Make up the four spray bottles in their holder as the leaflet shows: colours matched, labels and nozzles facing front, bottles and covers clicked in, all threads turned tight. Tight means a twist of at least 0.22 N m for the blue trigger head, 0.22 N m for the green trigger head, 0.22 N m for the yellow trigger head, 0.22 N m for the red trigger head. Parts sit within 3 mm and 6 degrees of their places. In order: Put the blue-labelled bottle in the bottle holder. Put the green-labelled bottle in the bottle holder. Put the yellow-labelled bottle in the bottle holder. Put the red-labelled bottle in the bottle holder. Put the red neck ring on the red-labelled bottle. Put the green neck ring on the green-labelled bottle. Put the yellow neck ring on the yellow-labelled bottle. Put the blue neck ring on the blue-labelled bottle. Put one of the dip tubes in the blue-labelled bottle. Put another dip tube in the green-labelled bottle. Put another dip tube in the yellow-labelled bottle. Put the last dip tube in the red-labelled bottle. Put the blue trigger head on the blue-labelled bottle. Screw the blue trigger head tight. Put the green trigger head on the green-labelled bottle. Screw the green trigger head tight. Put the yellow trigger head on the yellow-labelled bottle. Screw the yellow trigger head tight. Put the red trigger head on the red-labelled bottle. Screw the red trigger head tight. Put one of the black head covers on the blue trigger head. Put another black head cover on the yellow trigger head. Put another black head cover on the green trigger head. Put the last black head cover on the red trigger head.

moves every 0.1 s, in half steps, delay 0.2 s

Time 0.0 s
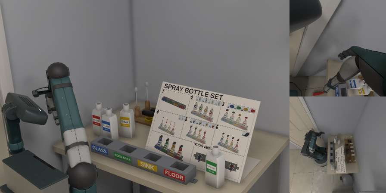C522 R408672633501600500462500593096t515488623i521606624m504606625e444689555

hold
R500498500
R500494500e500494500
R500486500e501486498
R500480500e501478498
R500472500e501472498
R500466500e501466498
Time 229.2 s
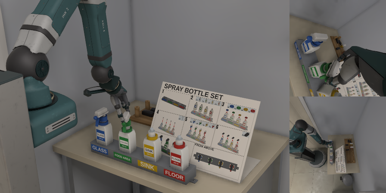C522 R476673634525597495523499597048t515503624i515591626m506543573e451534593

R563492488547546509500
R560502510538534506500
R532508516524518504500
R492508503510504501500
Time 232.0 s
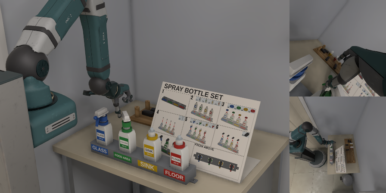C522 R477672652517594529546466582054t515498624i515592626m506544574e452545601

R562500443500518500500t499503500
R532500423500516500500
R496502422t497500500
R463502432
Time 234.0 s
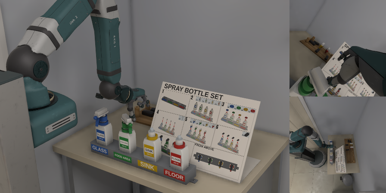C522 R490673638521594527558466574049t516503624i515592626m506544574e462545596

R462502497500492500500t500497500
R463502509500492500500
R465502517500492500500t503497500
R468500519500492500500
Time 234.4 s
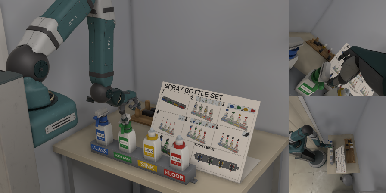C522 R482673635520594528555466576051t513502624i515592626m506544574e460545597

R475500518500494500500t507499500
Rt512500501
hold
R500500503501502501500t519502502
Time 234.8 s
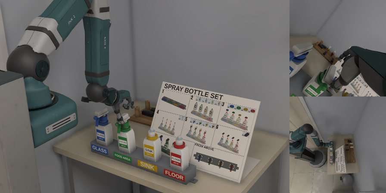C522 R477674638519594529549466580054t502499623i515592626m506544574e457546600

R510500495501506501500t521503502
R529500481501512501500t524504502
R539490473501514501500t526505502
R540474475501514501500t522505501
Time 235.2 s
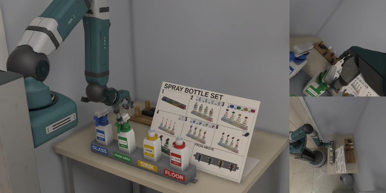C522 R477674637519594529550466580054t506499623i515592626m506544574e456546600

R528462491t514504500
R513456510500502500500
R499464533500496500500t497500500
R493480554500492500500t489498500
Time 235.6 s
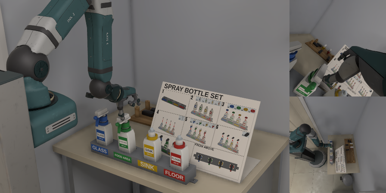C522 R483668635520594528555465576050t529503625i515592626m506544574e458541595

R493494551500492500500t487498500
R496500527t490498500
Rt494499500
Rt497499500
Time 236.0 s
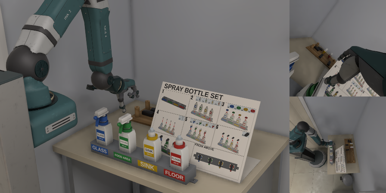C522 R482665644519594529551466579051t519502625i515592626m506544574e454537594

hold
R499500501
hold
hold
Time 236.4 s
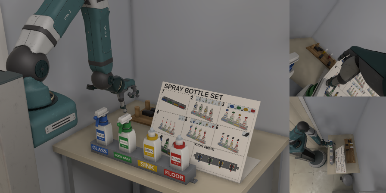C522 R482665644519594529551465579052t515501625i515592626m506544574e454537594

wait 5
R500508500
R500518500
R500520500
R501518501
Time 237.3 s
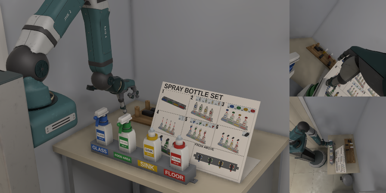C522 R482666644519594529551465579052t515501625i515592626m506544574e454538595

R501516501
R501522501
R503524503500500500500t500496500
R503524503
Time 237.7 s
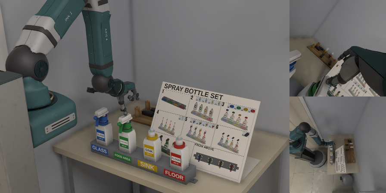C522 R482668644519594529551466579048t515505625i515592626m506544574e455540596

Rt500494500
R503520503
R503514503t500493500
R503506500t500492499
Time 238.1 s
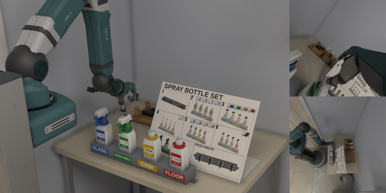C522 R481668644517595527552468579048t515505625i515592626m506544574e455540596

R501500499
R500492497t501492499
R500482497t500493499
R501476499t500499500
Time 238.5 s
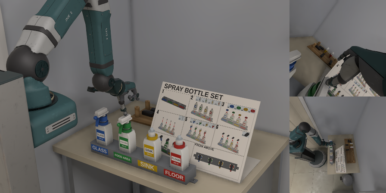C522 R482668644518595527552467579050t515502625i515592626m506544574e455540596

R500484500t500504500
R500494500
hold
hold
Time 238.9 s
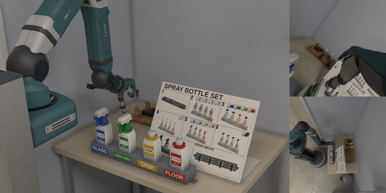C522 R482664644519594529551466579054t515499624i515592626m506544574e454537594

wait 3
R506496522496500504500t500504501i501497500
R513494548492500509500
R519506579486498515500t500504500i501497500
R523524604484498517500t500504500i500498500
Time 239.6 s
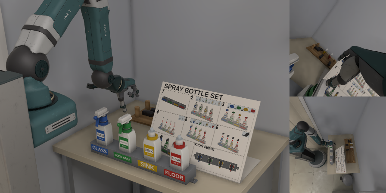C522 R482664645518594528552467579051t515501624i515592626m506544574e453537594

R523542615484500517500t500501500
R521554611486500517500t500502500i500496500
R520554593489502514500t500499500i499500500
R516546570492502509500i500501500
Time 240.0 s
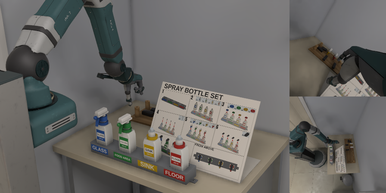C522 R487669665506598517554482582045t515506625i515589626m506544574e453542599

R513534548495500506500
R507522531
R503510514501502501500
hold
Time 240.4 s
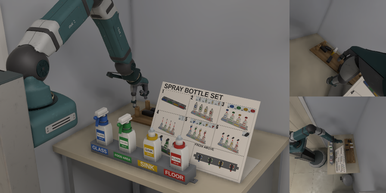C522 R490679680498599510556493583045t516506625i515588626m506544574e455555606

R500500500500500500500
hold
hold
B501500500
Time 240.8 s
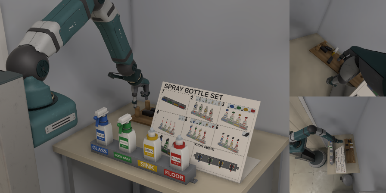C522 R491680682497599510556493582046t516506625i515589626m506544574e455557607

B509500500
B522500500
B538500500
B549500500
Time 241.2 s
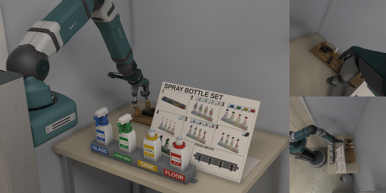C522 R491679683497599510556493583046t516506625i515589626m506544574e456557608

B556500500
B556500501
B551500501
B540500500
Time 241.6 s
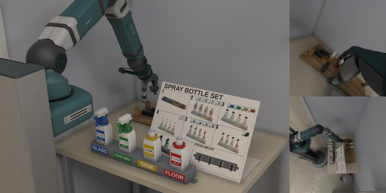C522 R502680699497599510556493583046t516506625i515589626m506544574e467557624

B525500500
hold
hold
hold
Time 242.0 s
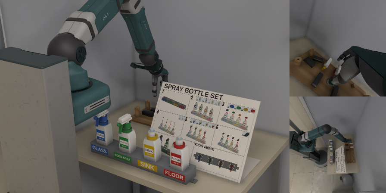C522 R512680713497599510556493583046t516506625i515589626m506544574e477557638

hold
hold
hold
hold
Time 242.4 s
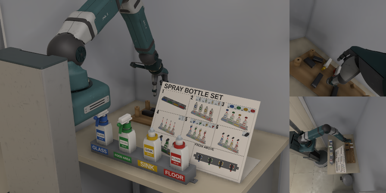C522 R512680713497599510556493583046t516506625i515589626m506544574e477557638

R503504511
R509514528
R515532545497502503500
R521544556497504506500
